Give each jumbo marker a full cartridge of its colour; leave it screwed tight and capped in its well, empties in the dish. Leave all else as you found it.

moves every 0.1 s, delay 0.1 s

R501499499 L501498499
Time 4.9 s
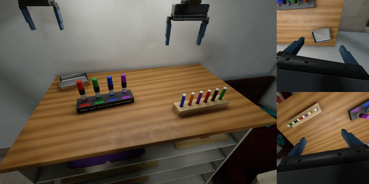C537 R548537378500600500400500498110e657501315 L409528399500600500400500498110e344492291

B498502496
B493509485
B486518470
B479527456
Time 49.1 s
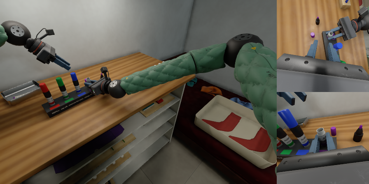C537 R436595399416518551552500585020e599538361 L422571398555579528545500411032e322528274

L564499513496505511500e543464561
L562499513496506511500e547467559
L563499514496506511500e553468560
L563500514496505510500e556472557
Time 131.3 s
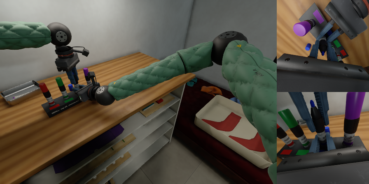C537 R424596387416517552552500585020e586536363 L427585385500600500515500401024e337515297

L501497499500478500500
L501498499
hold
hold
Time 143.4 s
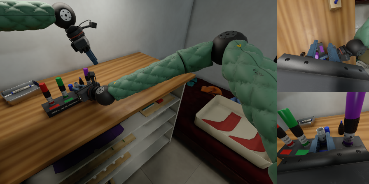C537 R424595387416517552552500585020e586536363 L460565400533594511532500405032e352504311

L563490510497511512500e568476550
L563491510498511512500e571480547
L562493510498510513500e573484543
L559500510499510512500e572490539
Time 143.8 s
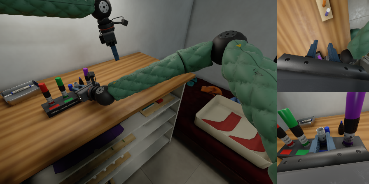C537 R424595387416517552552500585020e586536363 L486562405517599503517500401032e381493329

L553511509499509511500e567499535
L543524508500507509500e555508531
L529536505500505506500e539516526
L515537502e522519519
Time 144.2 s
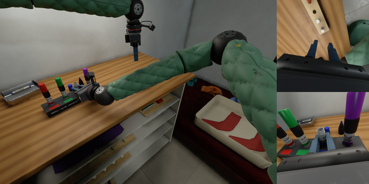C537 R423595387416517552552500585020e585536363 L505569409502600500505500400032e402493340

L506528500
L501515499501500500500
hold
hold
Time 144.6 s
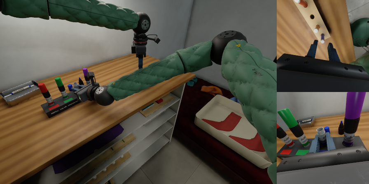C537 R423596387416517552552500585020e585536362 L508580409500600500503500400032e404496342

hold
hold
L500499500
L500499500
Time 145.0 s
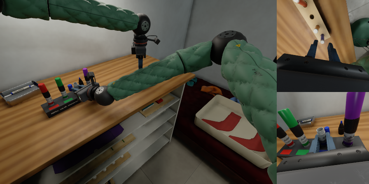C537 R423596387416517552552500585020e585536363 L508580410500600500503500400032e404496342

L500499500
L500499499
hold
hold
L501505499
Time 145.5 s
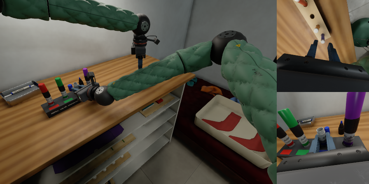C537 R423596387416517552552500585020e585536363 L508580410500600500504500400032e404496342

L501512499
L500516499
L500514499
L501508498
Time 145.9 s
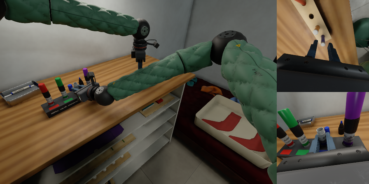C537 R423596387416517552552500585020e585536363 L508586410500600500504500400032e404499344

hold
hold
hold
hold
hold
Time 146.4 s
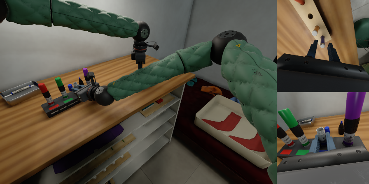C537 R423596387416517552552500585020e585536363 L508587410500600500504500400032e404500344

L501499499500500500475
hold
hold
hold
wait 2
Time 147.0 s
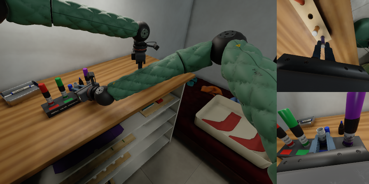C537 R423596387416517552552500585020e585536363 L508587410500600500504500400012e404500344

L500494499
L500487499e506498501
L498475499500502501500
L495462497500505501500
L484457494500513500500
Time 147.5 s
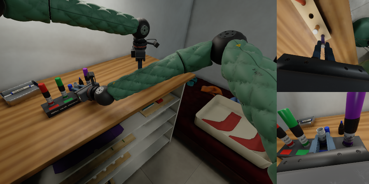C537 R423595387416517552552500585020e585535362 L507580409500600500501500400012e403495341

L468460489500524500500e470499487
L454467485500534500500e459504484
L446472483500541500500e451510481
L441476482499545500500e448516479
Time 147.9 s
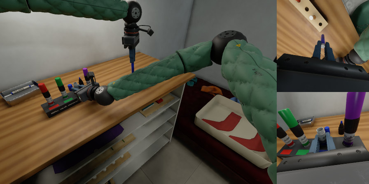C537 R423595387416517552552500585020e585536363 L492565405500600501463501407012e385495333

L440478481499546501500e450518477
L441478481500546501500e452518475
L441477481500547501500e453519473
L442478481500546501500e457520473
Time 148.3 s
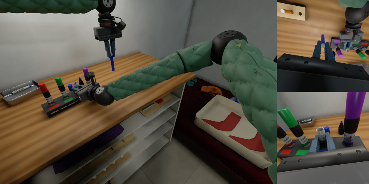C537 R424595387416517552552500585020e586536363 L467556397500600501413501450012e363501320

L441479481499546501500e458521471
L441483481499546501500e461522471
L445490482500544501500e465523472
L453503485500538500500e470525476
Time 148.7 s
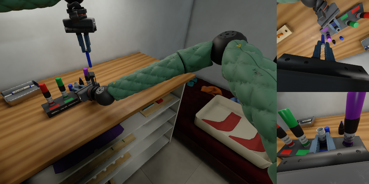C537 R424596387416517552552500585020e586536363 L445549391500600500400500507012e349507309

L464519488499529500500e477525483
L477529492500519501500
L489532495500510501500
L496528497500504501500
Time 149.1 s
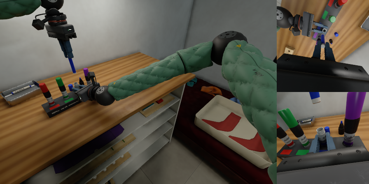C537 R424596387416517552552500585020e586536363 L429556386501600500413500549012e338516300

L499520498
L500511499
hold
hold
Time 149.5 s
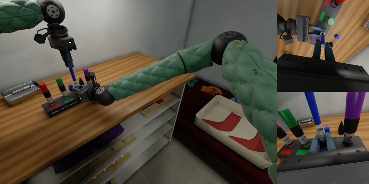C537 R424596387416517552552500585020e586536363 L427566385500600500415500552012e336521299

hold
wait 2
L502498499
hold
L502498499
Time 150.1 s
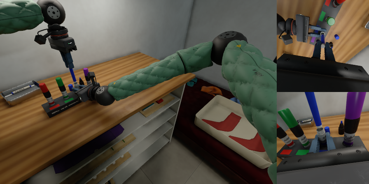C537 R424596387416517552552500585020e586536363 L427566385500600500415500552012e336521299

hold
hold
L501502498
L500507498500501500500
L500516498e500507503
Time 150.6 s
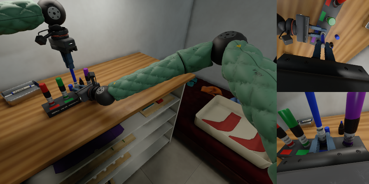C537 R424596387416517552552500585020e586536363 L427567385500600500415500552012e336521299

L501524499e500509504
L501532499e500512505
L501539499e499515505
L501539499
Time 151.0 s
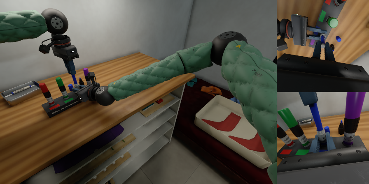C537 R424596387416517552552500585020e586536363 L427578386500600500415500553012e335525300

L500534499
L500527499
L500521498
L501513498
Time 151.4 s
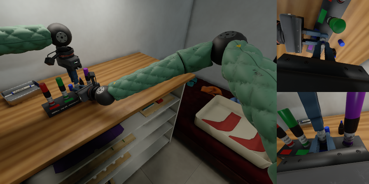C537 R424596387416517552552500585020e586536363 L427587386500600500415500553013e334528300

hold
hold
L501505498
L501500498
L501497498
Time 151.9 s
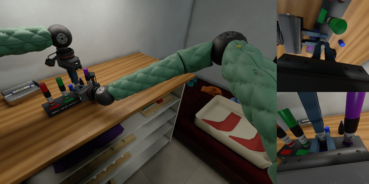C537 R424596387416517552552500585020e586536363 L427587385500600500415500553012e334529300

L501495498
hold
L501495498
hold
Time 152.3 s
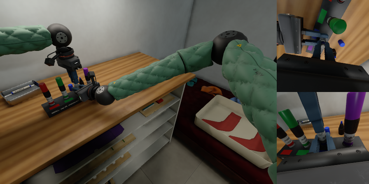C537 R424595387416517552552500585020e586536363 L427586385500600501415500553012e334528300

hold
L501497499500500500528
hold
hold
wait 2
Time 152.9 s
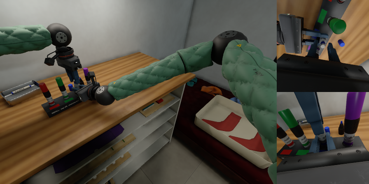C537 R424595387416517552552500585020e586536363 L427586385500600501415500553040e334528300

hold
L501497499
L501490499
L501481500500498500500e504492503
L500469504500488500500
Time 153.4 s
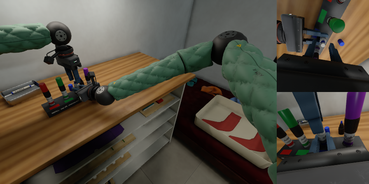C537 R424595387416517552552500585020e586536363 L427582385500600500415500552040e335527299

L499461508500476500500
L497470513500464500500
L496483517500456500500e510489510
L496494519500452500500e510492511
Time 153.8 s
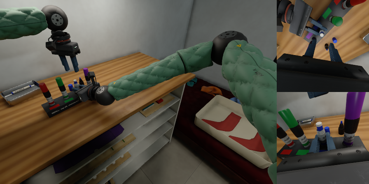C537 R424595387416517552552500585020e586536363 L426571391500600500400500507040e337521301

L496498519500451500500e511492512
L497503518500451500500
L496504519500450500500
L496508518500450500500e510499513
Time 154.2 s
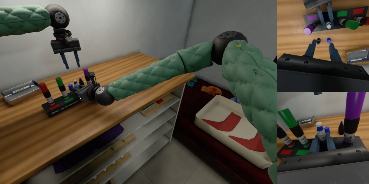C537 R424596387416517552552500585020e586536363 L424572399500600500421500439040e340518304

L497510518500451500500e511497513
L497513518501452501500e511499514
L496517518501452501500e510504515
L497525516500457500500e509507515
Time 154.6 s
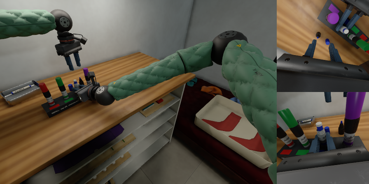C537 R424595387416517552552500585020e586536363 L422579407500600500481500402040e343517308

L497531514500464500500e508509514
L498529508500477500500
L500519502501490500500
L501507499
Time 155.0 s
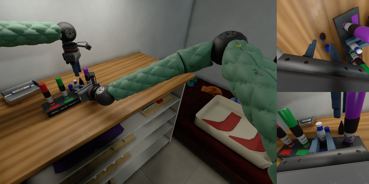C537 R424596387416517552552500585020e586536363 L421590411500600500516500401040e345520310

hold
hold
hold
L501507499
L501516499
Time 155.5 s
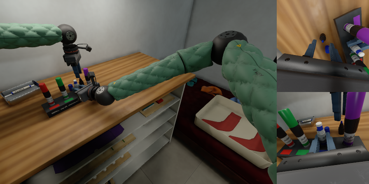C537 R424595387416517552552500585020e586536363 L421591411500600500516500401040e345520311

L500525499
L501529500e504511509
L501527499e505511510
L502519499
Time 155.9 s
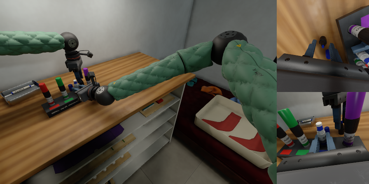C537 R424596387416517552552500585020e586536363 L421601411500600500516500401040e345524312

L501510499
hold
hold
hold
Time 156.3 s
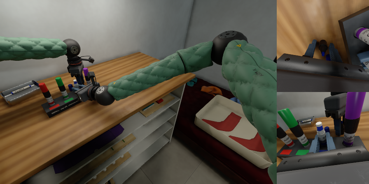C537 R424595387416517552552500585020e586536363 L421607411500600500516500401040e345526313

L501498499500500500460
hold
hold
hold
hold
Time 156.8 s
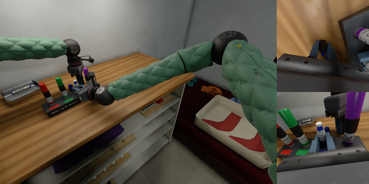C537 R424595387416517552552500585020e586536363 L421607411500600500516500401024e345526313

hold
L501493499
L501484498500499501500
L502470493500498501500
L505455484500496500500e499485493
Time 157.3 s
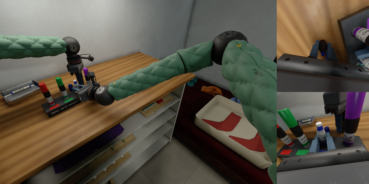C537 R424596387416517552552500585020e586536363 L421603411500600500517500401024e345525313

L507446474500494500500e495481486
L509445466500492500500e493482483
L510450461500491500500e493485483
L511455458499490500500e492486482
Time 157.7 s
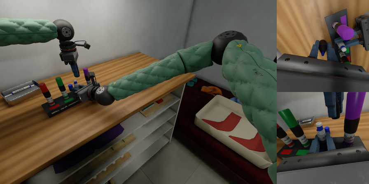C537 R424595387416517552552500585020e586536363 L424582400500600501527501404024e342517305

L509474463499491500500
L508499471499493500500
L505516482499496500500
L503517492
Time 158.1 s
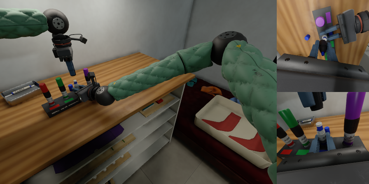C537 R424596387416517552552500585020e586536363 L427577386500600500538500407024e337515298

L502511497
hold
hold
hold
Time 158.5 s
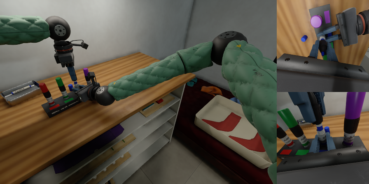C537 R424596387416517552552500585020e586536363 L427580385500600500538500407024e337516298

hold
L500501500
L500505500
L500509500501499500500
L501511499
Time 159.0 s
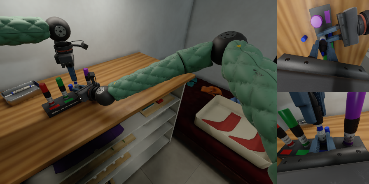C537 R424596387416517552552500585020e586536363 L427582385500600500538500407024e337517298

L501510499500500500500e502504505
L501508499500502500500e503502505
L501504499500512500500e502503505
L501503499500524500500
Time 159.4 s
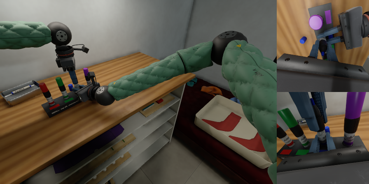C537 R424596387416517552552500585020e586536363 L427585385500600500536500407024e337517298

L500504499500539500500
L500504499500550500500e500510505
L500504499500556501500e500510505
L501504499501557501500e501510506
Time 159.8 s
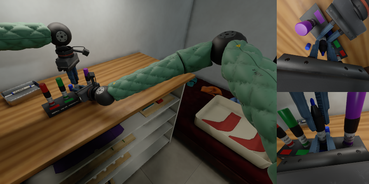C537 R424596387416518552552500585020e586536363 L427585386500600500478500402024e336520299

L500504499500557500500e500511505
L500504499500557500500e500510505
L500504499500556500500e500510505
L500504499501557500500e501510505
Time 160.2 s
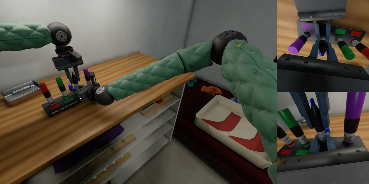C537 R424596387416518552552500585020e586536363 L427585386501600500419500441024e335522299

L501504499501556500500e501510505
L501504500501557500500e501511506
L501504500500557500500e501510506
L501504499500557500500e501508505
